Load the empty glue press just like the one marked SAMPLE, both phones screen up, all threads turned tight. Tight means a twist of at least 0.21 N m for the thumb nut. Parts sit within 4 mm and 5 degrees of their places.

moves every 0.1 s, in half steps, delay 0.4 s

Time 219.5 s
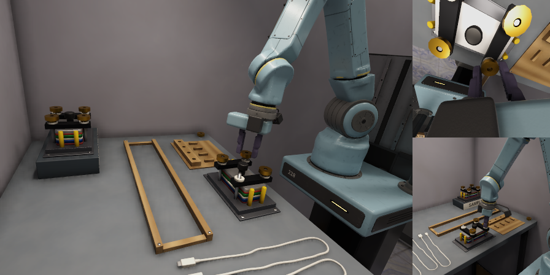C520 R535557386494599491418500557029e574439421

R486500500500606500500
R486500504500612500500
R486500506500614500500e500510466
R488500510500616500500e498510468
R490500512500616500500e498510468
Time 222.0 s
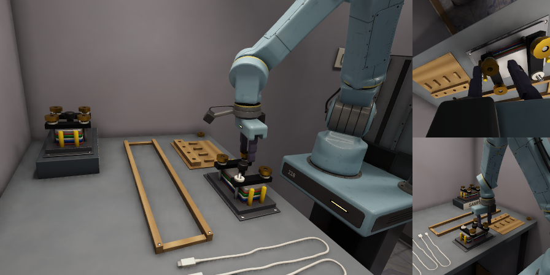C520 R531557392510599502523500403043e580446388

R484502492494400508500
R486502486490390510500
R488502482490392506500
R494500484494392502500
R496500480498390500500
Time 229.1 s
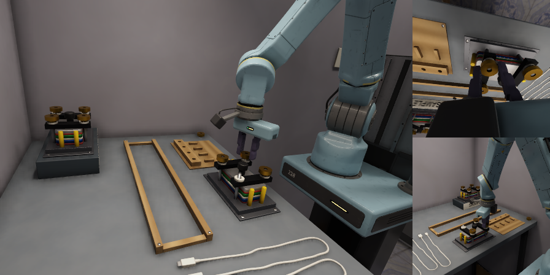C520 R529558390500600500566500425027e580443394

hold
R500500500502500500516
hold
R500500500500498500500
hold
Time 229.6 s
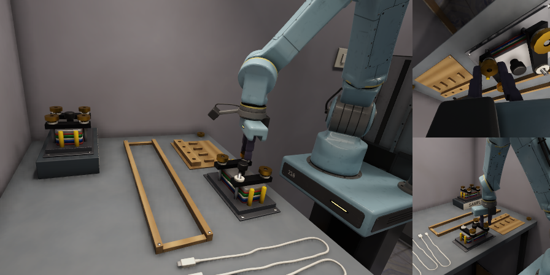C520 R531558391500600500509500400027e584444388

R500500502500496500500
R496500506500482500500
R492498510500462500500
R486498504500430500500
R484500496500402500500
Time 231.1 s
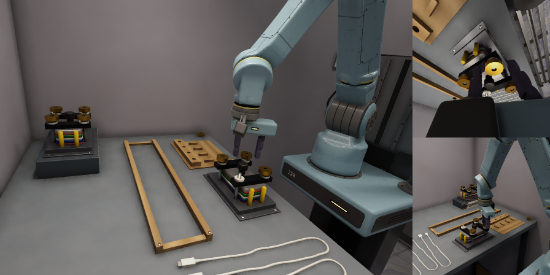C520 R526557388500600500599500511043e576443400

R520500494500388500500
R520500498500386500500
R520500502500388500500e494496532
R520500504500388500500e494496532
R518500510500386500500
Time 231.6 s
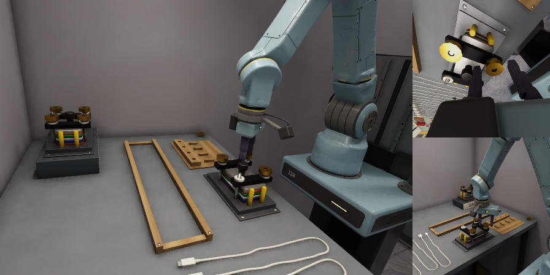C520 R529557383500600500537500593043e574442406

R516500512500388500500
R512500516500390500500
R508500520500388500500
R504500520500388500500
R500500520500388498500
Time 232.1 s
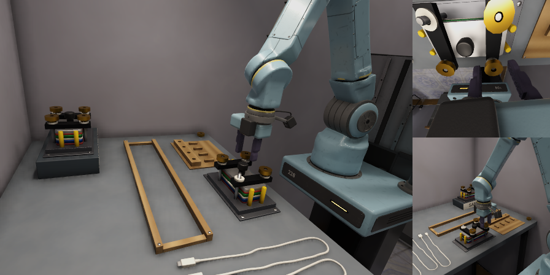C520 R535557384500600500434500575043e573441414

R496500518500390498500
R492500518498390500500
R488500516498392500500
R486500514500392500500
R482500508500392500500
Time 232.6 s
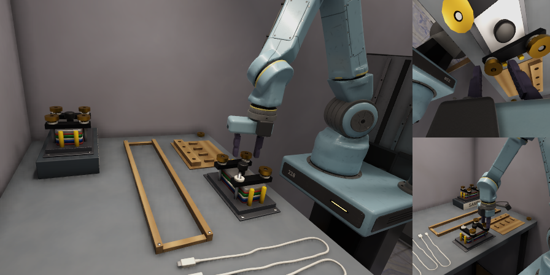C520 R536557389500600500402500479043e571441423

R482500506500392500500
R486502498498418500500
R492500490500454500475
R498500490500480500500
hold
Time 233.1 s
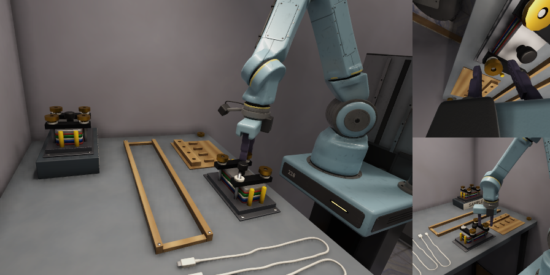C520 R533557393500600500469500405043e565443433

R500500500
hold
hold
hold
hold
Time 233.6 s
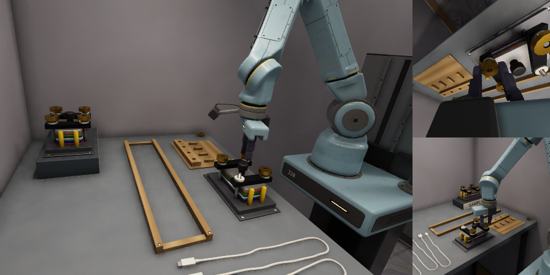C520 R531557392500600500511500401027e562445436

R504500500500548500500
R510500498500594500500
R512500496500608500500
R510500494500608500500
R508500492500610500500
R506500490500610500500
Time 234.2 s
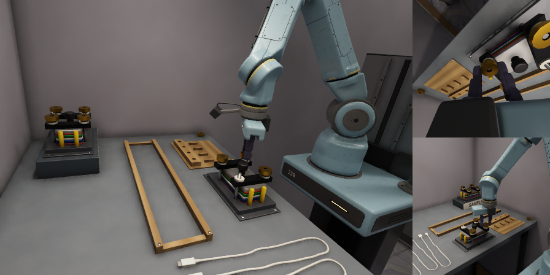C520 R532557392500600500486500401027e563445435

R504500488500612500500
R502500488500610500500
R500500488500610500500
R496500488500612500500
R494500488500608500500
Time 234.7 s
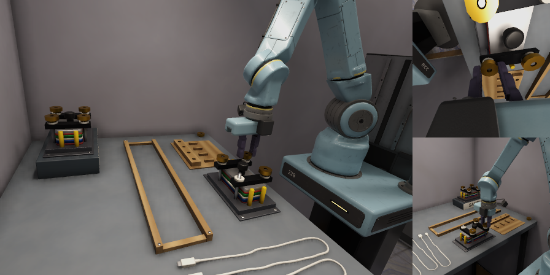C520 R535557390500600500407500462027e569441426

R492500490500608500500
R490500492500610500500e502502478
R488500494500610500500
R486500496500608500500
R486500498500608500500
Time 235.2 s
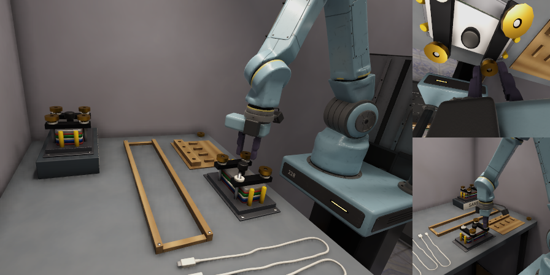C520 R534557386500600500421500562027e572440417

R486500502500608500500
R486500504500610500500
R488500506500610500500
R490500508500608500500
R492500510500610500500
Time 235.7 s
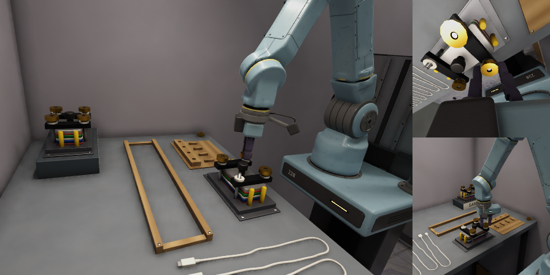C520 R531558385500600500524500597027e574441408

R494500512500608500500
R496500512500610500500
R498500512500610500500
R502500512500608500500
R504500510500608500500e514502480
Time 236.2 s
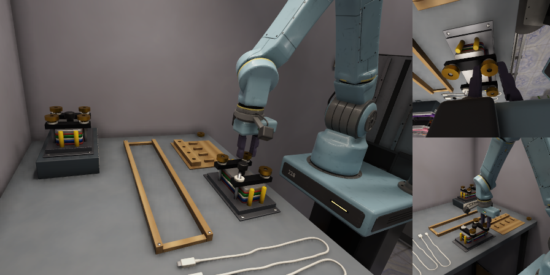C520 R528558387500600500593500537027e575442403

R506500510500610500500e514504478
R508500508500610500500e518504472
R510500506502610500500e520506466
R510500504502602500500e518506466
R506500502500564502500
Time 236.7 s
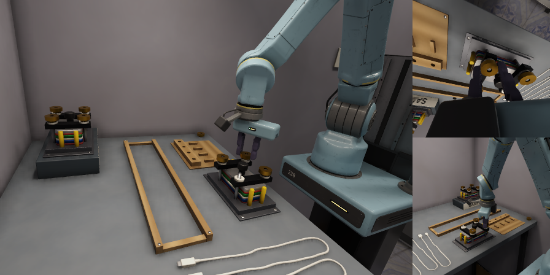C520 R529558390500600500579500438027e579443396

R502500500500522502500
hold
hold
R498500500500498500516
hold
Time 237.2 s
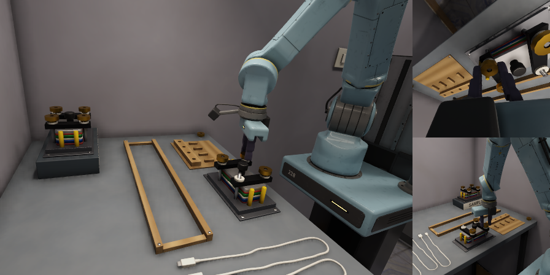C520 R531558391500600500509500400027e583444389

hold
hold
R502500500500496500500
R498500506500482500500
R494500510500462500500
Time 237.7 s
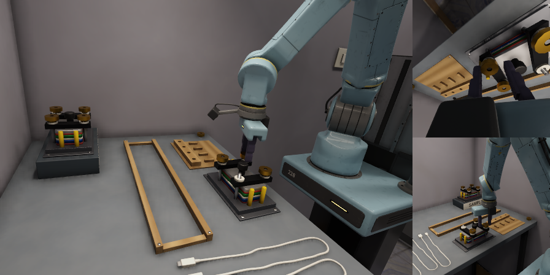C520 R531558391500600500509500400042e583444389

R488500506500430500500
R484500496500400500500
R482500490500390500500
R484500486500388500500
R490500482500388498500
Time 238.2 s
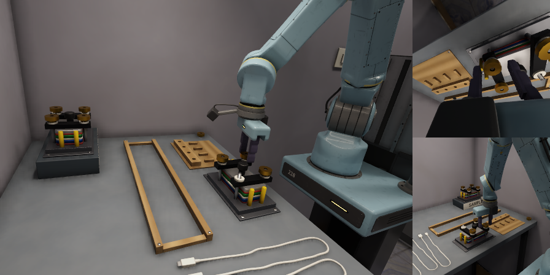C520 R530558393500600500531500405043e582444391

R494500480500388500500
R498500480500388500500
R502500480500388500500
R506500482500388500500
R510500482500386500500
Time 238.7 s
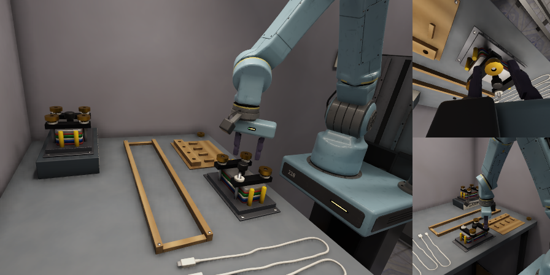C520 R526558389500600500598500480043e577443398

R516500486500388498500
R518500490500388498500
R518500494500390500500
R520500496500388500500
R520500500500388500500
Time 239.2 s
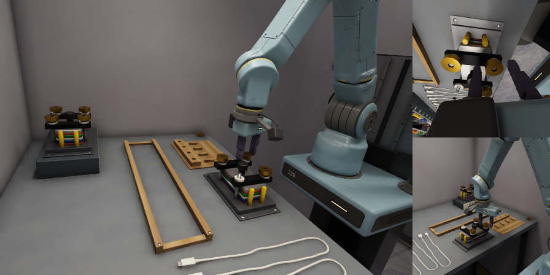C520 R528558384500600500563500577043e574442404

R518500506500388500500
R518500510500390500500
R516500514500388500500
R512500518500388500500
R508500518500388500500
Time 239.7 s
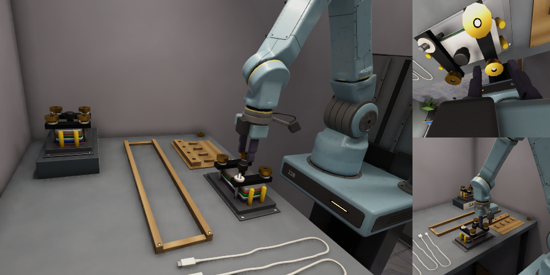C520 R533558383500600500462500593043e573441411

R504500520500386498500
R500500520500386498500e484504544
R496500518498390500500
R492500518498392500500
R488500516500392500500
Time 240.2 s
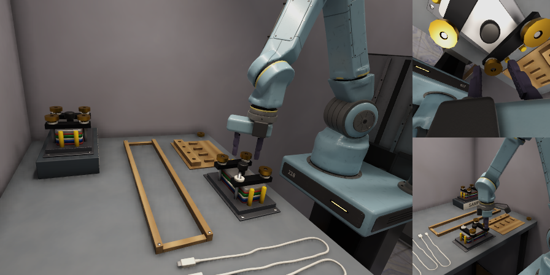C520 R537558388500600500401500510043e572440419

R484500512500392500500
R484500508500392500500
R482500506500394500500
R486502500500418498500
R492502490500456498475
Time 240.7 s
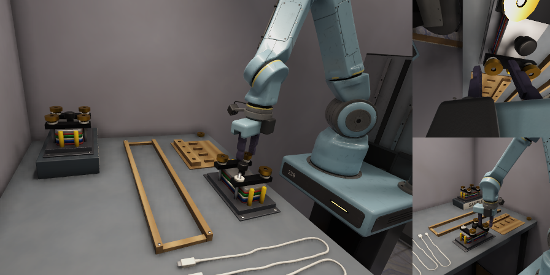C520 R534558392500600500442500419043e567442430

R498500490500480500500
R500500496
R500500500
hold
hold
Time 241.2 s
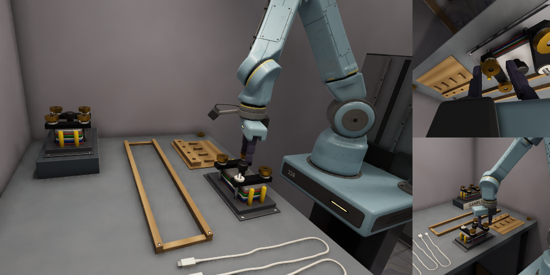C520 R531558392500600501509501400035e561446437

R506500500500548500500
R510500498500596500500
R512500496500612500500
R510500494500610500500
R508500490500610500500
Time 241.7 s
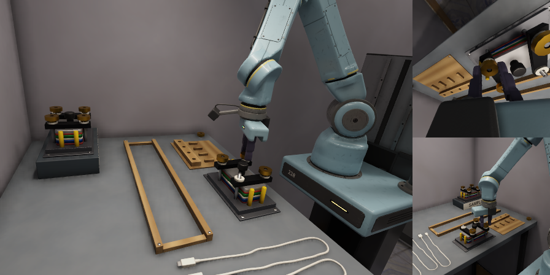C520 R531558392500600500507500400027e561446437

R508500488500614500500
R504500488500610500500
R502500488502610500500
R498500486502612500500
R496500486500612500500
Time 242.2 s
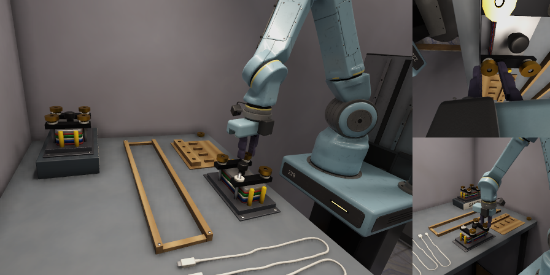C520 R534558390500600500416500445027e567442428

R494500488500610500500
R492500490502610500500
R490500492502610500500
R488500494500610500500
R486500496500610500500
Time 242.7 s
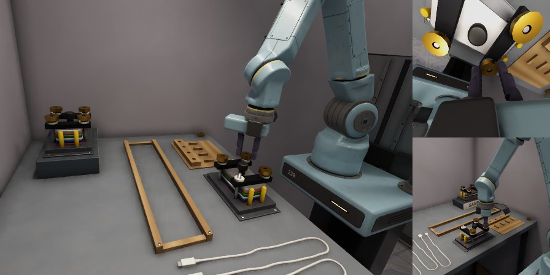C520 R535558387500600500412500547027e571441419

R486500498502612500500
R486500502502610500500
R486500504500610500500e504502482
R488500508500610500500e504502482
R490500508502610500500e506502478
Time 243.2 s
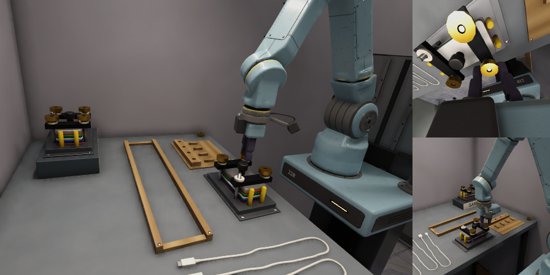C520 R532558385500600500497500600027e573441410

R492500510502612500500
R494500512500610500500
R498500512500612500500
R500500512502610500500
R502500512502610500500
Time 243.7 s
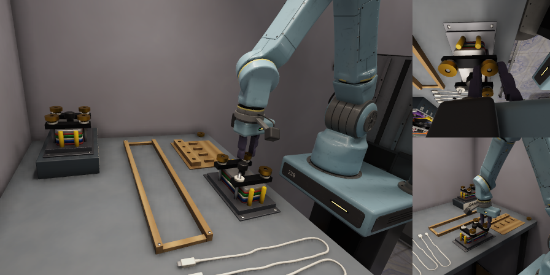C520 R529558386500600500586500551027e575442404

R504500512500610502500
R506500508500594502500
R508500506500572500500
R508500504500552500500
R506500502500536500500
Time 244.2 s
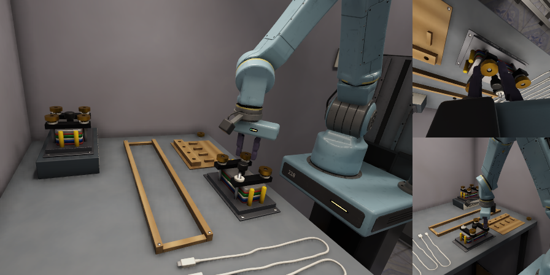C520 R529558390500600500587500451027e578443397

R504500500500520500500
R502500500500510500500
hold
hold
R502500500500500500514
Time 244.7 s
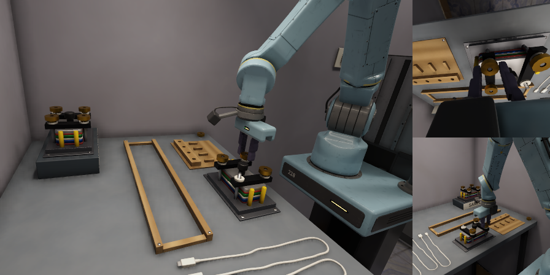C520 R530558391500600500549500413029e581443393

hold
hold
hold
hold
R498498504
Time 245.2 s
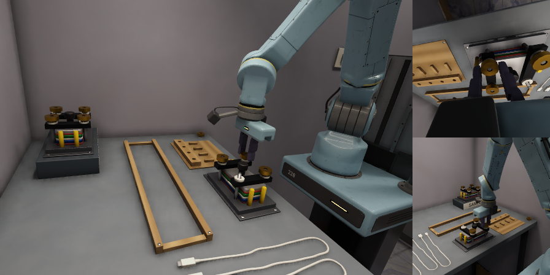C520 R530558391499600500546500411031e581443392

R494490508
R494472506
R496460508500496498500
R488468534502480496500
R474486564504462496500
R465504582504450494500
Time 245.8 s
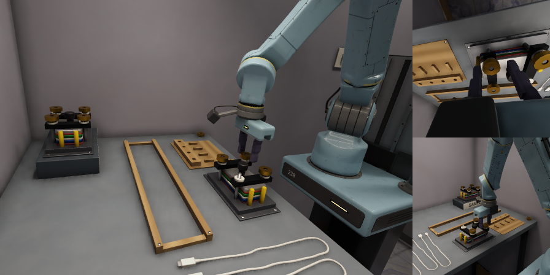C520 R529557392500600500547500411042e581443393

R463516590504446494500
R461522590506446494500
R463522590508446496500
R463522590508444496500
R461522590506446496500
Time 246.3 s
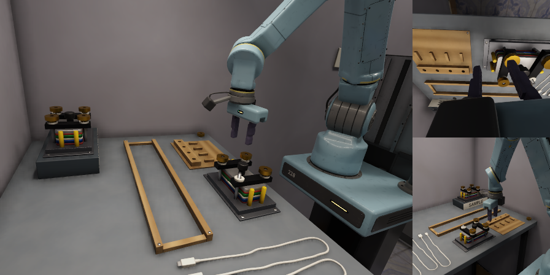C520 R524551404502600502568500426042e579441400

R461522590506446498500
R461520590508444500500
R461520590508444500500
R459522588508446500497
R461522590508446500500
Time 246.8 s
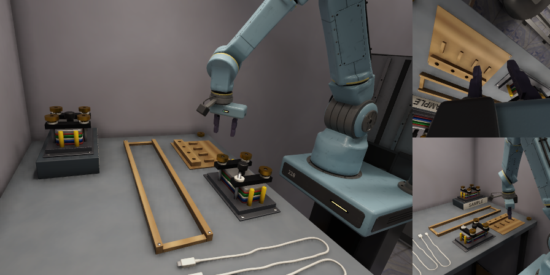C520 R513557429504599510595500470042e564446409

R463522584508448502500
R472524564506462502500
R480524540504474502500
R490516518
hold
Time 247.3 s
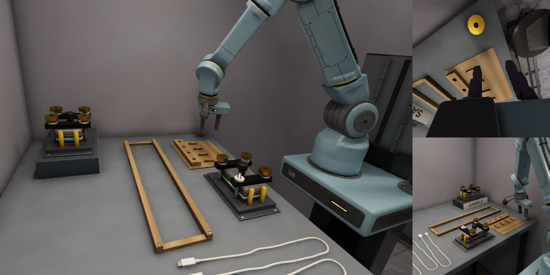C520 R502563454496598517598500522039e553451424

R500500498
R500500498500500500500
hold
hold
R500514504
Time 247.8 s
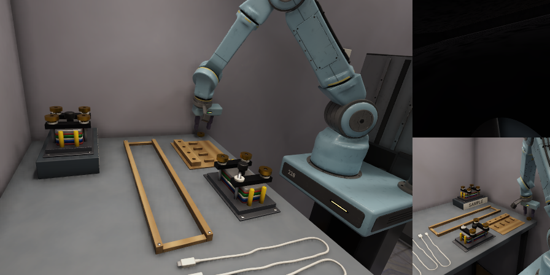C520 R497568464491598519591500542039e548455432

R498528506
R498532506
R498526506
R504514504
R508504504
hold
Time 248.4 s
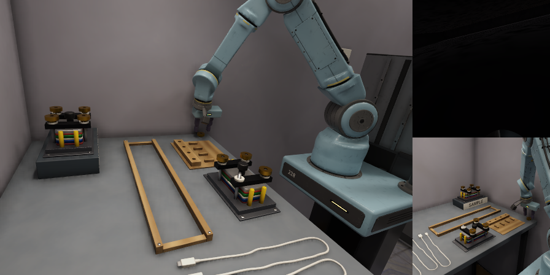C520 R497571465491598519591500542039e546457432

R502500502
R500500500500500500479
hold
R500500500
hold
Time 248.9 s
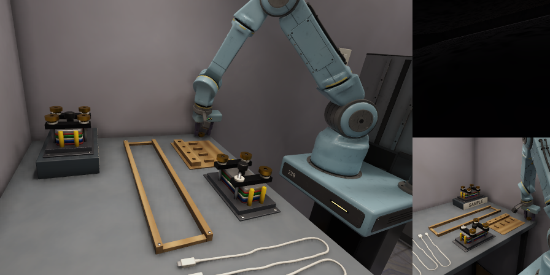C520 R498575466491598519591500542039e544458434

hold
hold
R500488500
R502476494
R508464466e528474480
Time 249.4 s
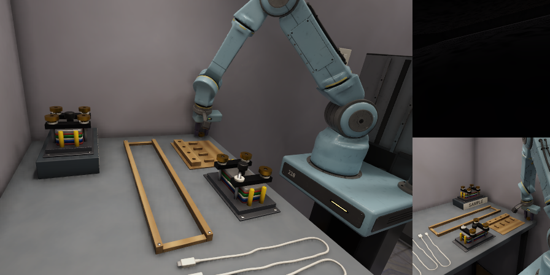C520 R498575466491598519591500542029e544458434

R513460434
R517464412
R521474402
R523478396
R523478396
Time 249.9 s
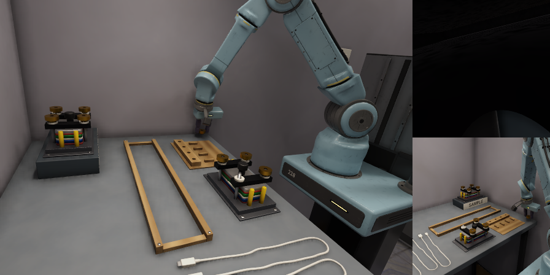C520 R499570463491598519591500542029e548455432

R521478396
R521476396
R521476398
R523478396
R521478396
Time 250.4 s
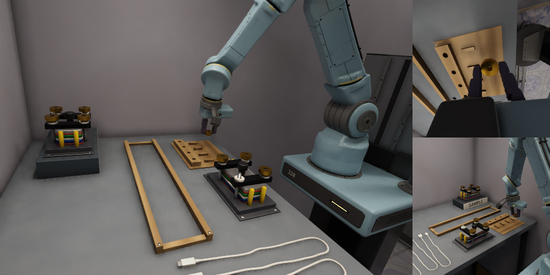C520 R505562436491598519591500542029e558448414

R521478396
R521478398
R521478396e530498470
R521480398
R521482396
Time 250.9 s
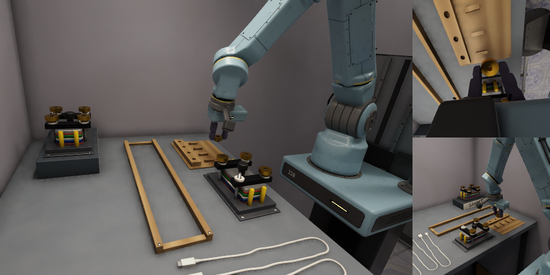C520 R511556407491598519591500542029e570445400

R521486396
R521490398
R517504424
R510516452
R502514478
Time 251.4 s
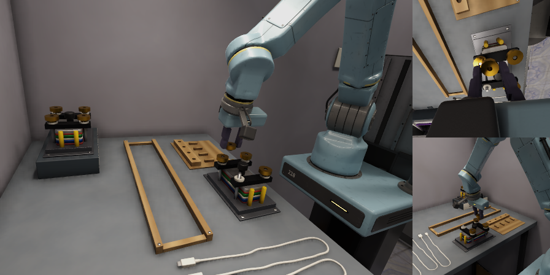C520 R517550379491598519591500542029e579445390

R500506494
hold
hold
R500500500
hold
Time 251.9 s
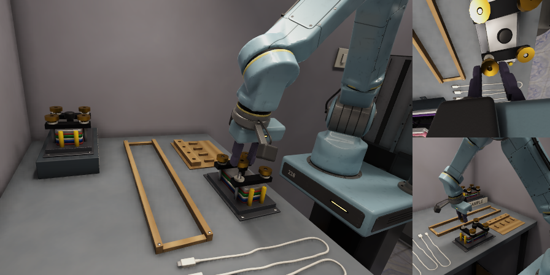C520 R521551361491598519591500542029e581449382

hold
R500510500
R502518502502500502500
R502520500
R500514500
R498512500
R500512500
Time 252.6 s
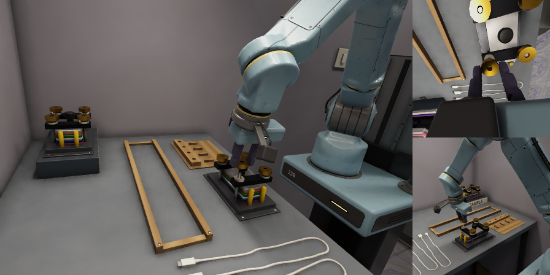C520 R521552361491598519591500542029e580449381

hold
R500502500
hold
hold
R498500506500544500500
